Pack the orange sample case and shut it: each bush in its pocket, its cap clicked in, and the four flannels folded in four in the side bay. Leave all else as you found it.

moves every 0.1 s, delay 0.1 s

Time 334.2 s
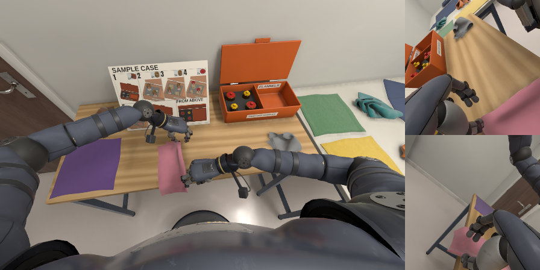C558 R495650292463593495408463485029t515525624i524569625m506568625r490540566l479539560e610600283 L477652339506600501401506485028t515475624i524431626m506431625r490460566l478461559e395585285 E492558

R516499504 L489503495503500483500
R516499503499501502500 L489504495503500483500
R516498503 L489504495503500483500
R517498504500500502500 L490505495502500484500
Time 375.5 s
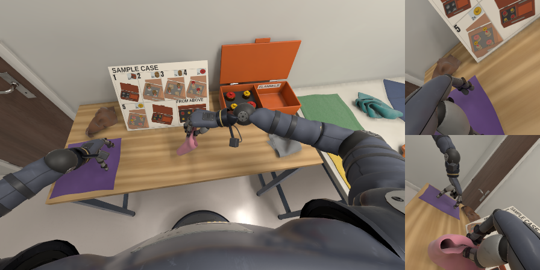C558 R491629334454589506412454512000t515535626i524550626m508550627r490543556l478542551e607590297 L402654320500600499514499401090t515506624i524400626m506401626r490459566l479461559e369579229 E492558

R527491507498511497500
R532489508498513496500
R534488508498514495500
R534488509498514495500
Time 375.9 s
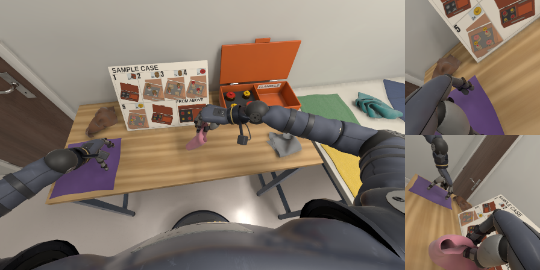C558 R503625338460591511413459528000t515535626i524550626m508550627r490543556l478542551e616583292 L402654320500600499514499401090t515506624i524400626m506401626r490459566l479461559e369579229 E492558

R534488509498514495500
R535488510498514495500
R535489510497514495500
R534490510497514496500
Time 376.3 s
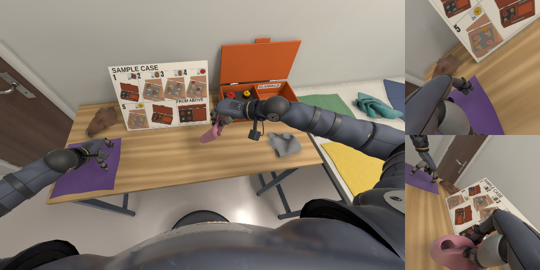C558 R518620342470594516418466547000t514535625i524549625m508550627r490543556l478542551e624577285 L402654320500600499514499401090t515506624i524400626m506401626r490459566l479461559e369579229 E492558

R534490511497513496500
R535491512497513496500
R535492513497513496500m496480487
R535494513496512496500
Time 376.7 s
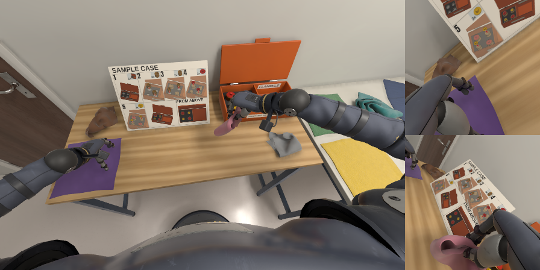C558 R534616347478596516428473563000t514535625i524549625m508550627r490543556l478542551e629570279 L402654320500600500514499401090t515506624i524400626m506401626r490459566l479461559e369579229 E492558

R535494515496512496500
R535496515496512497500
R534496516496511497500
R534497517495511497500
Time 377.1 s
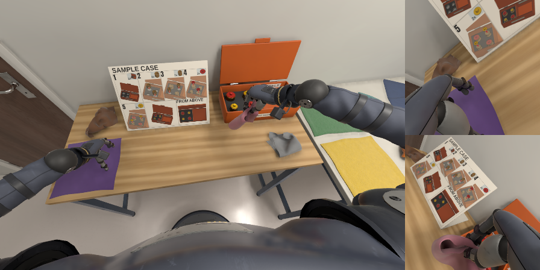C558 R549614353486598514439480577000t513535625i524549625m507550627r490543556l478542551e632565276 L402654320500600500514499401090t515506624i524400626m506401626r490459566l479461559e369579229 E492558

R534497517495510497500
R535498516496510497500
R535498516496511497500
R535498517496511497500
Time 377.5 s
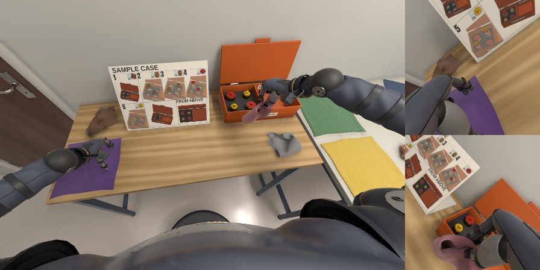C558 R564613360492599509451488586000t513535625i524549625m507550627r490543556l478542551e633562275 L402654320500600499514499401090t515506624i524400626m506401626r490459566l479461559e369579229 E492558

R534498517495511497500
R534498517495511498500
R534498517496510498500
R535497517496510497500
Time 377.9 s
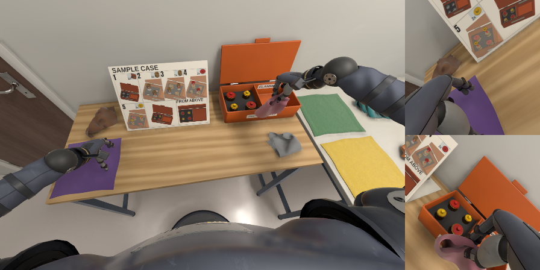C558 R579612367496600503465496594000t513535625i524549625m507550627r490543556l478542551e633562276 L402654320500600500514499401090t515506624i524400626m506401626r490459566l479461559e369579229 E492558

R535497516495511497500
R533498516496511497500
R530498515496509497500e497498508
R525499512497507498500e497498508
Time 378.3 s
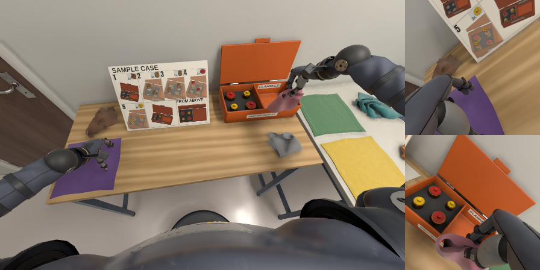C558 R593611373499600497480503598000t513535625i524549625m507550627r490543556l478542551e631562279 L402654320500600500514500401090t515506624i524400626m506401626r490459566l479461559e369579229 E492558

R519498509498506499500
R510500505499504499500
R504499502
hold
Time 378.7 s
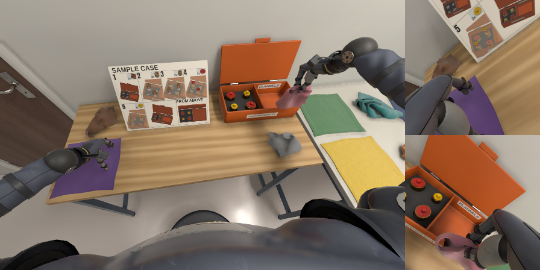C558 R600611377500600494487506599000t512535625i524549625m507550627r490543556l478542551e631562280 L402653320500600499514499401090t515506624i524400626m506401626r490459566l479461559e368579229 E492558

hold
hold
B501500500
B510500500
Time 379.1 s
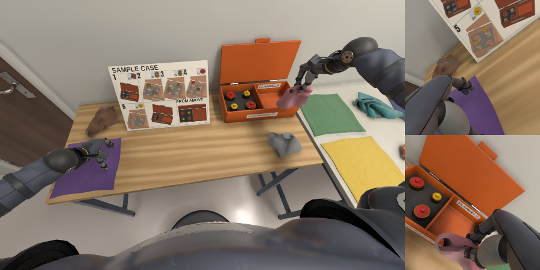C558 R600611377501600494487506599000t512535625i524549625m507550627r490543556l478542551e631562281 L402653320500600500514499401090t515506624i524400626m506401626r490459566l479461559e369579229 E492558

B524500500
L500501503500500500500 B537500500
L499503505 B540500501
B533500501
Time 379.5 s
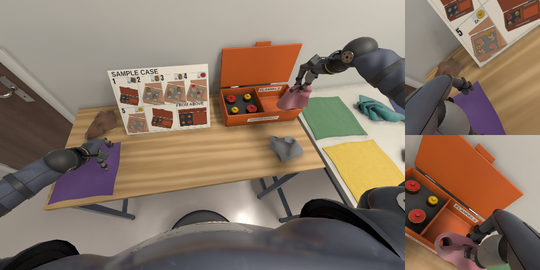C558 R600610377501600494487506599000t512535625i524549625m507550627r490543556l478542551e630562283 L402653321500600500514500401090t515506624i524400626m506401626r490460566l479461559e368579231 E492558

L500500499 B518500501
hold
hold
hold
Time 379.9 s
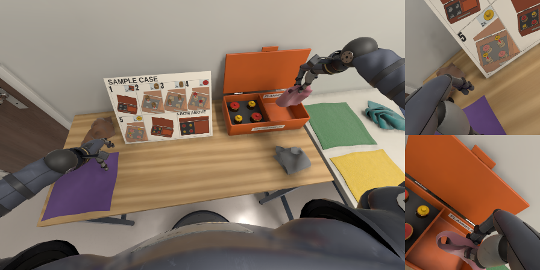C558 R600611376501600493487507599000t512535625i524549625m507550627r490543556l478542551e631562278 L402654319500600499514499401090t515506624i524400626m506401626r490459566l479461559e369578226 E492558

hold
hold
hold
hold
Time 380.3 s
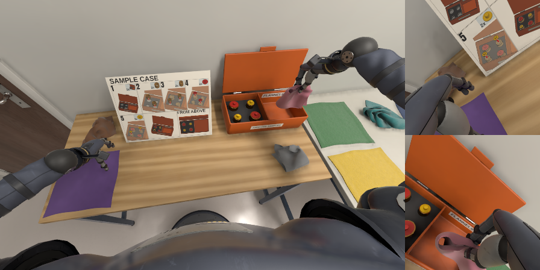C558 R600611376501600494487506599000t512535625i524549625m507550627r490543556l478542551e631562279 L402654320500600500514500401090t515506624i524400626m506401626r490459566l479461559e369579227 E492558

R501497496500500500500
R500498497
hold
R500501502
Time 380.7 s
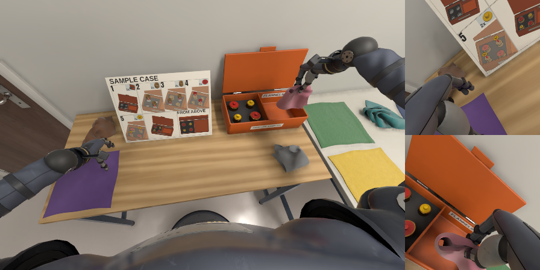C558 R600611377501600494487506599000t512535625i524549625m507550627r490543556l478542551e631562281 L402653320500600500514500401090t515506624i524400626m506401626r490459566l479461559e368579229 E492558

hold
hold
hold
hold
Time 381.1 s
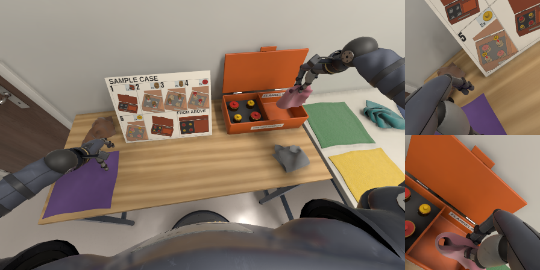C558 R600611377501600493487507599000t512535625i524549625m507550627r490543556l478542551e631562281 L402654320500600500514500401090t515506624i524400626m506401626r490459566l479461559e368579228 E492558

hold
hold
hold
hold
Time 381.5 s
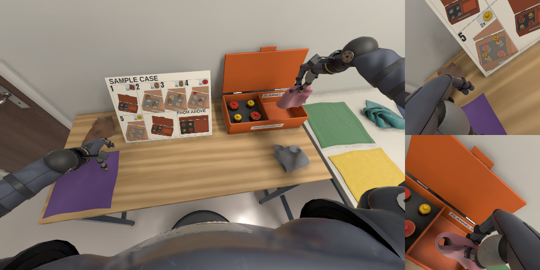C558 R600611377501600493487507599000t512535625i524549625m507550627r490543556l478542551e631562280 L402654320500600500514500401090t515506624i524400626m506401626r490459566l479461559e369579228 E492558

hold
hold
hold
hold
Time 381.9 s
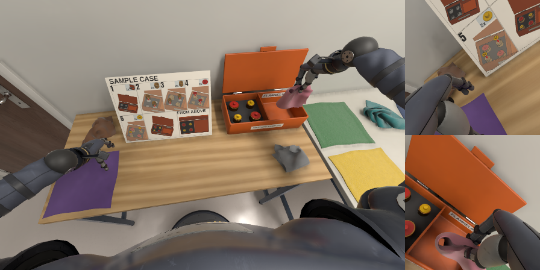C558 R600611377501600493487507599000t512535625i524549625m507550627r490543556l478542551e631562281 L402654320500600500514500401090t515506624i524400626m506401626r490459566l479461559e369579228 E492558

R500500500
hold
hold
R500507500
R499514499499500500500
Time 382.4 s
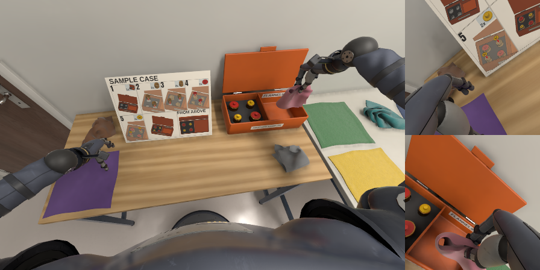C558 R600611377501600494487507599000t512535625i524549625m507550627r490543556l478542551e631562281 L402654320500600500514500401090t515506624i524400626m506401626r490459566l479461559e369579228 E492558

R499521499498500500500
R499524499498500499500
R499527498498500499500
R498527498498500500500
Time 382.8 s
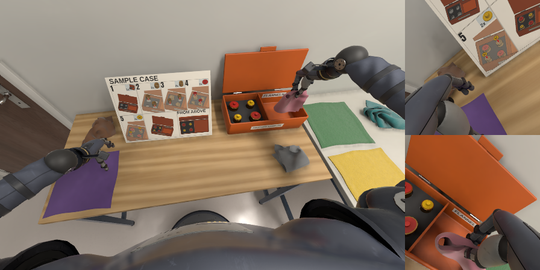C558 R600620376501600491487509599000t512535625i524549625m507550627r490543556l478542551e629565281 L402654320500600500514500401090t515506624i524400626m506401626r490459566l479461559e369579228 E492558

R499525498498500500500
R500522499497500499500
R500520499496500499500
R500519499495500499500
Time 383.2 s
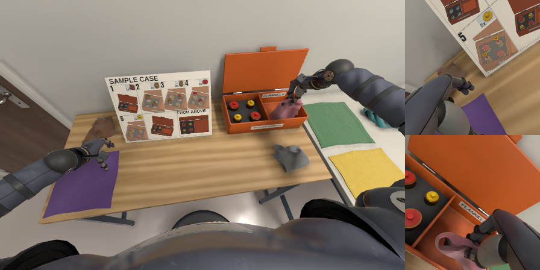C558 R599630375502599487486513598000t512535625i524549625m507550627r490543556l478542551e628569283 L402654320500600500514500401090t515506624i524400626m506401626r490459566l479461559e368579228 E492558

R500519499495500499500
R499519501496500499500
R499516505497500499500
R499513509498500500500
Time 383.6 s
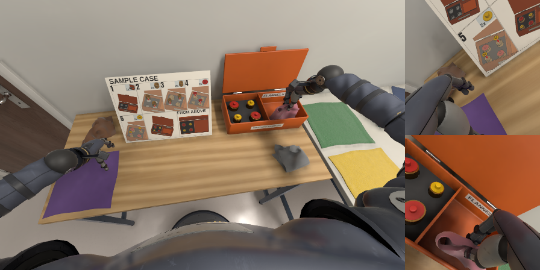C558 R599639375503598480487520597000t512535625i524549625m507550627r490543556l478542551e624573287 L402654320500600500514500401090t515506624i524400626m506401626r490459566l479461559e369579228 E492558

R498510512498500500500
R498509514
R498510513
R499511512
